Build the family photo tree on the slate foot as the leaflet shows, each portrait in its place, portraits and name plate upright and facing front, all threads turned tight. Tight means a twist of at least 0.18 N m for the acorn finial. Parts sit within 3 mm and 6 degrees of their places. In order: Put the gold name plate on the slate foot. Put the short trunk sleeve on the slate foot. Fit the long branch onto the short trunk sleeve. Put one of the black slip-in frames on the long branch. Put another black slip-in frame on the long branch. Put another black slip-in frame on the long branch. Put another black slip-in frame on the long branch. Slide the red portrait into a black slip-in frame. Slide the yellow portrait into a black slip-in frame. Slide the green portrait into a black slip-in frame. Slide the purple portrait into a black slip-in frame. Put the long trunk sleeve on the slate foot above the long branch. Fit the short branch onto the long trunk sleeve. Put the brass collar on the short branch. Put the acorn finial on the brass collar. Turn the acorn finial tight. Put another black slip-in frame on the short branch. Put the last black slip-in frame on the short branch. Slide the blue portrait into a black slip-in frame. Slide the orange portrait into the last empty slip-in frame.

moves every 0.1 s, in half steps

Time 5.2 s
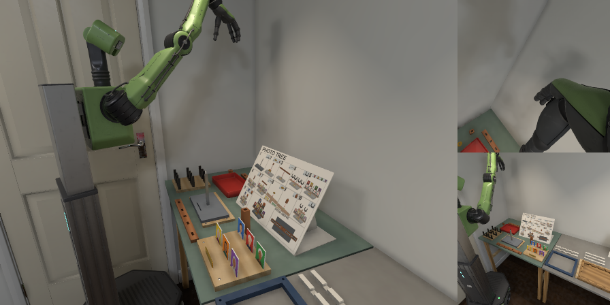C517 R498451562500600500578500563096t515488623i521606624m504606625r487607622e450461516

R500480500e500480500
R500466500e500468500
R500464500e500464500
R500472500e500474500
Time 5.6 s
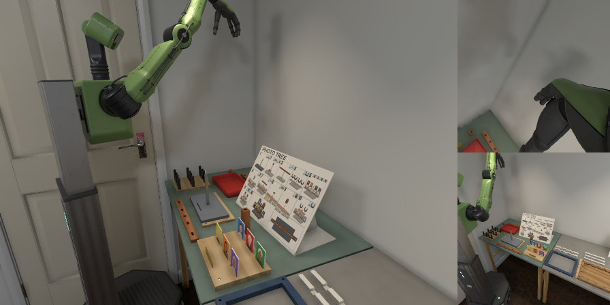C517 R498444562500600500577500563096t515488623i521606624m504606625r487607622e450455516

hold
R500498500
hold
hold
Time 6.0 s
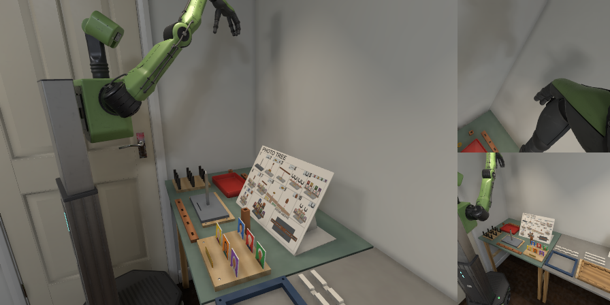C517 R498443562500600500578500563096t515488623i521606624m504606625r487607622e450454516

hold
E500512
E500538
E500568
